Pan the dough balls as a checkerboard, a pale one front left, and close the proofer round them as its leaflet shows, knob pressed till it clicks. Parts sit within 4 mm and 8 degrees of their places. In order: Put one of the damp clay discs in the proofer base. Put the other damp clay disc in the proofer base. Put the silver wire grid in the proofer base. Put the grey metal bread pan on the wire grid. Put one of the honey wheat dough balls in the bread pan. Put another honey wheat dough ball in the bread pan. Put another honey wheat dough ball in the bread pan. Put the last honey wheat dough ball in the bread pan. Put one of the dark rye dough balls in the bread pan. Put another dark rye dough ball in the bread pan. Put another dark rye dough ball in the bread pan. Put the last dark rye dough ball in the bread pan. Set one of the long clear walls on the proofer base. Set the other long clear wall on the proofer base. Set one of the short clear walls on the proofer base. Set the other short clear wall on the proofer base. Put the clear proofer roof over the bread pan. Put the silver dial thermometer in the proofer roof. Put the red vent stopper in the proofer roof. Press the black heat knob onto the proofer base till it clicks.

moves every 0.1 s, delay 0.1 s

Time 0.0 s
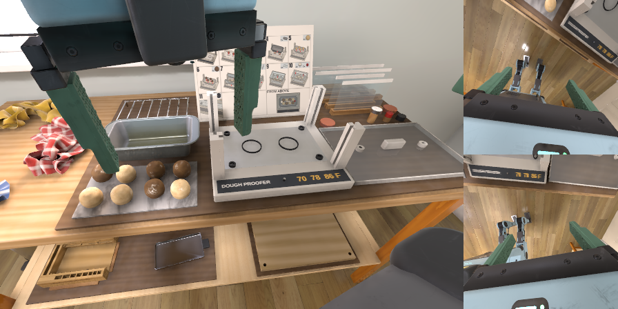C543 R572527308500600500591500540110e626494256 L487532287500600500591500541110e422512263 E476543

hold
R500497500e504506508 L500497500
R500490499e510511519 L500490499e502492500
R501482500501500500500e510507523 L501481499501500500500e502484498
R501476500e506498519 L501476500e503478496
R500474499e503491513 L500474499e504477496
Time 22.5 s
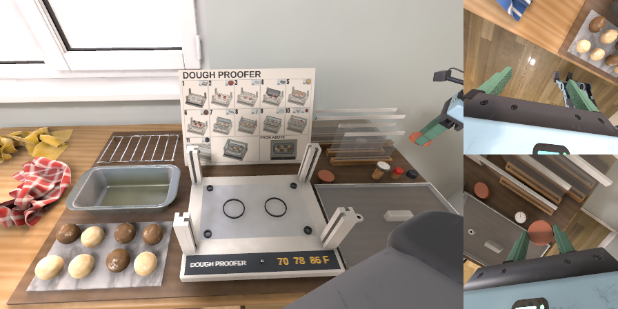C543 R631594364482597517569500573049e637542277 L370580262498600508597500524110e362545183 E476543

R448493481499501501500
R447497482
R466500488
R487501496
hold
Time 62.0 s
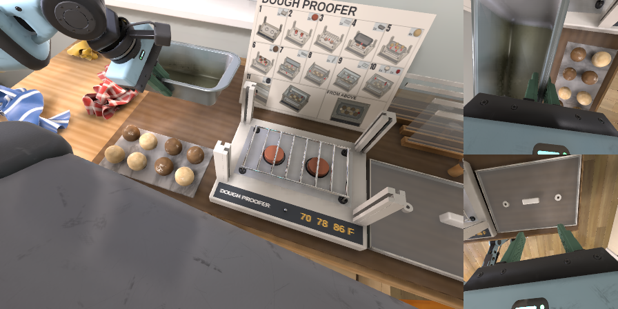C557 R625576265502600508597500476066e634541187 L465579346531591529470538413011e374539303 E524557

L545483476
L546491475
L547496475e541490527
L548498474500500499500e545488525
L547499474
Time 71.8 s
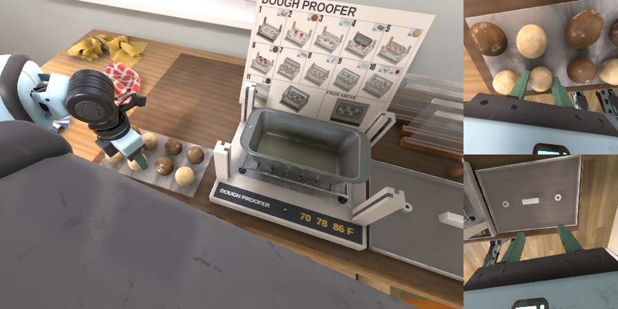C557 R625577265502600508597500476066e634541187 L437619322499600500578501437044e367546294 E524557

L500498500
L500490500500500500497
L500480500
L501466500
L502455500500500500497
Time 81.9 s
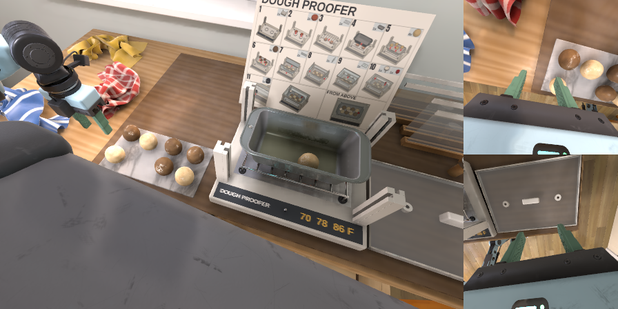C557 R625577265502600508597500476066e634541187 L410608340500600500595500468056e360542283 E524557

L512492485
L517496477
L518500475
L516503478
L511507486
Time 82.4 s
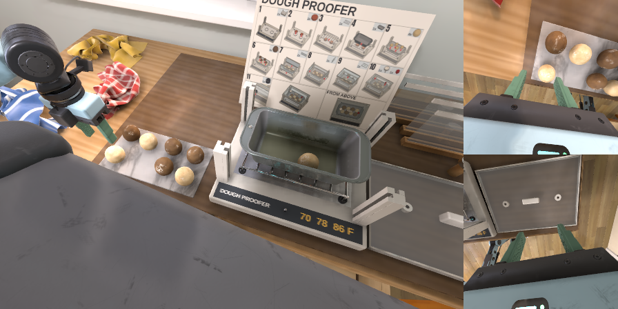C557 R625577265502600508597500476066e634541187 L418605330499600500595501468056e359541281 E524557

L506508493
L503505497
hold
hold
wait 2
L500504501
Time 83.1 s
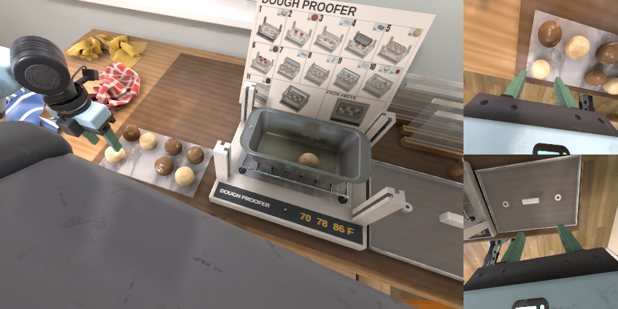C557 R625577265502600508597500476066e634541187 L420608327500600500595500468056e359541281 E524557

L500508500
L500513500
L500517500
L500518500
L500515500
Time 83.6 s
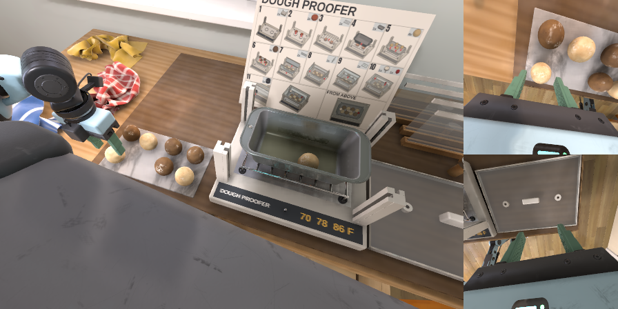C557 R625577265502600508597500476066e634541187 L420612327500600500595500468056e360542282 E524557

L500511500
L500507500
L500504500
hold
hold
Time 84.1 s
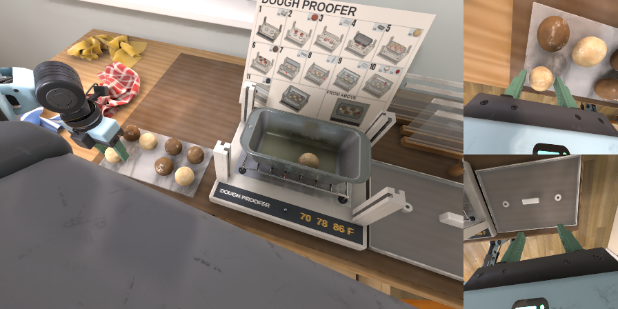C557 R625577265502600508597500476066e634541187 L420619327500600500595500468056e360543283 E524557

hold
L500500500500501500497
hold
hold
L500500500500500500497
hold
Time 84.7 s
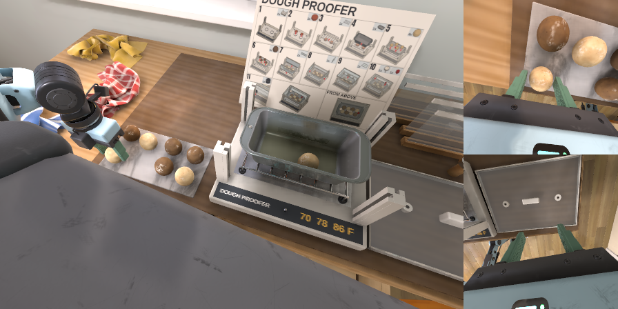C557 R625577265502600508597500476066e634541187 L420619327500600500594500467053e360543283 E524557

L500500500500500500497
hold
L500500500500500500497
hold
hold
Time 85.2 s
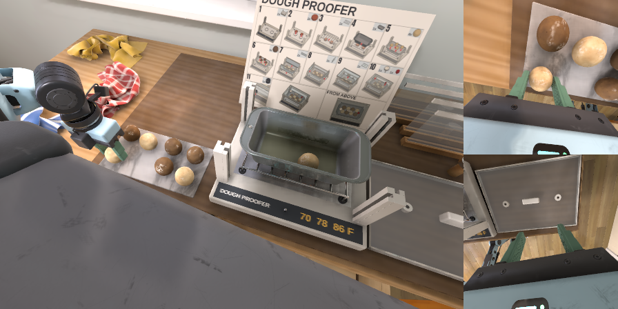C557 R625577265502600508597500476066e634541187 L420619327500600500594500467045e360543283 E524557

L500500500500500500497
hold
L500494500
L500485500500500500497
L505473500
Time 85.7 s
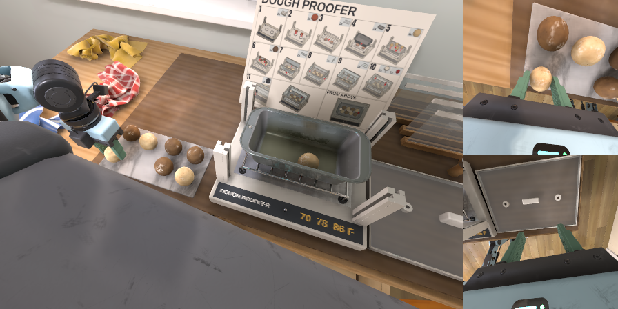C557 R625577265502600508597500476066e634541187 L420617327500600500594500467041e360542283 E524557

L512460501
L522457501500500500497
L533461501
L542469500
L548477501
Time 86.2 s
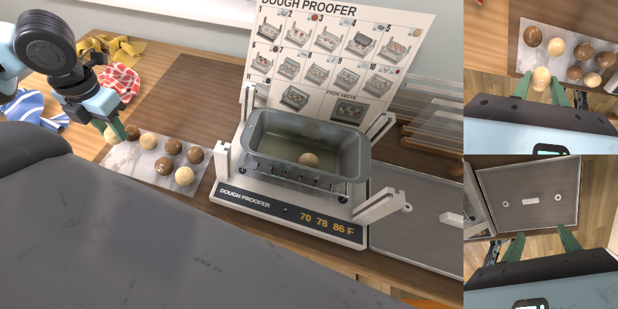C557 R625576265502600508597500476066e634541187 L432597327500600500595500467038e363542288 E524557

L552485501499500500497e534499545
L553490501500500500496
L554491500500500500508
L553493500
L553493500500500499508
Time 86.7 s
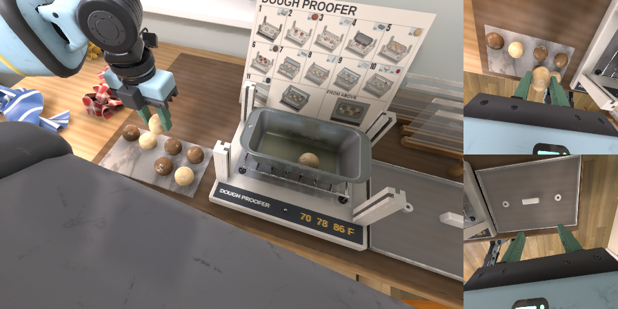C557 R625576265502600508597500476066e634541187 L458589327499600500595501467036e383541312 E524557

L553493500
L553493501e552494524
L553493501500500500500e552493520
L554493500e553494516
L554493500
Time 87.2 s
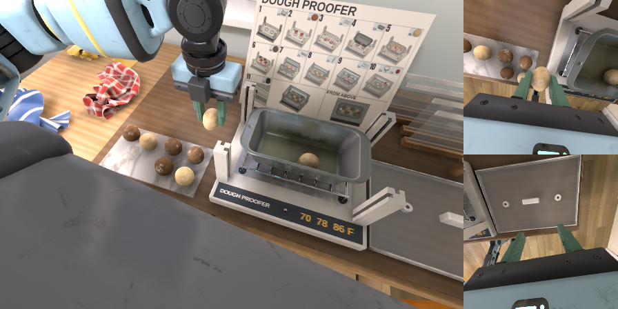C557 R625576265502600508597500476066e634541187 L491585328499600499595500468036e411540327 E524557

L553493501
L552493501
L553495501
L554499501
L547509500e545500494
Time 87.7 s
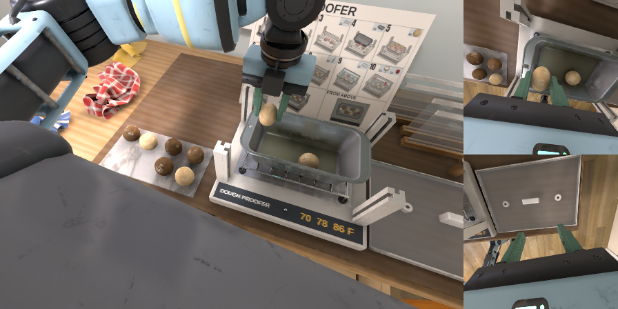C557 R625577265502600508597500476066e634541187 L520582328499600499595500468036e441538330 E524557

L537522500e534506494
L524527501
L510524501
L502515501
hold
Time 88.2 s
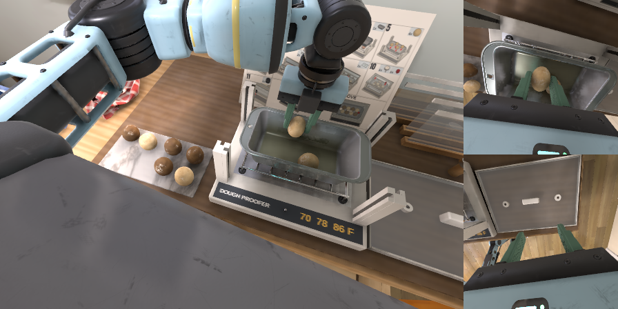C557 R625576265502600508597500476066e634541187 L535593327500600499595500468036e458541328 E524557

hold
hold
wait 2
L500504500
L500509500
L501514500501500500500
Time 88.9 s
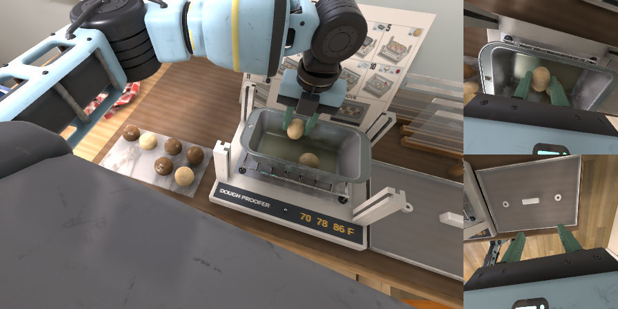C557 R625576265502600508597500476066e634541187 L535594328500600499595500468036e457543328 E524557

L501517500
L500519500
L499518500
L500513500
L500508500
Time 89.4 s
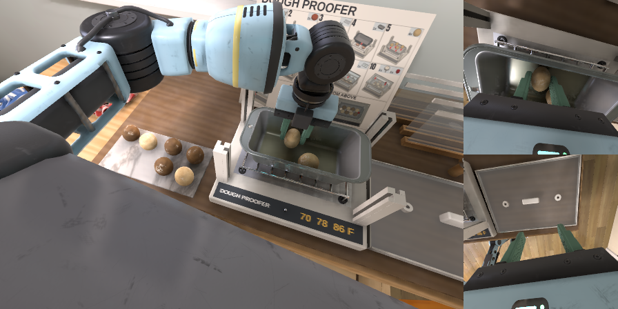C557 R625576265502600508597500476066e634541187 L535603328500600500595500468036e458548327 E524557

L500503500
hold
hold
L500500500500500500510
hold
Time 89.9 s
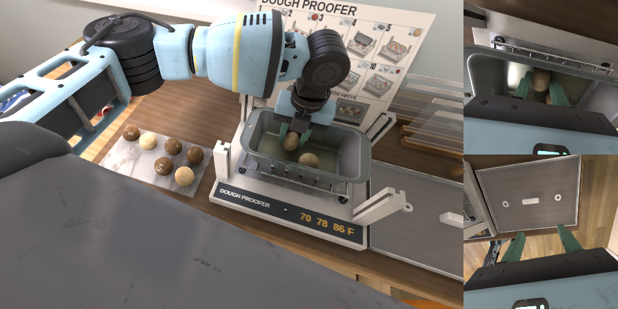C557 R625576265502600508597500476066e634541187 L535606328500600500595500468036e458549327 E524557

hold
hold
L500495500
L500486500
L499474500e499483501
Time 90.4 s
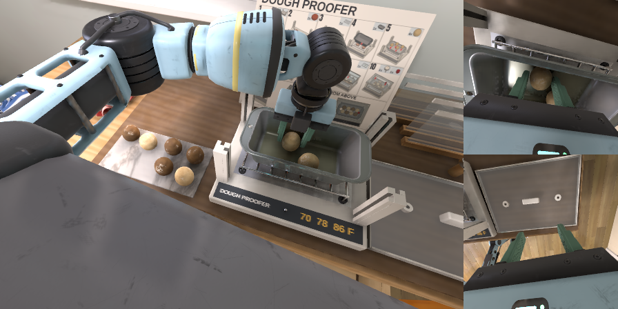C557 R625576265502600508597500476066e634541187 L535604328500600500595500468046e458549327 E524557

L497463499500501500500
L488458497500504500500
L477461494500507500500
L466468492500510500500
L457479490499513501500
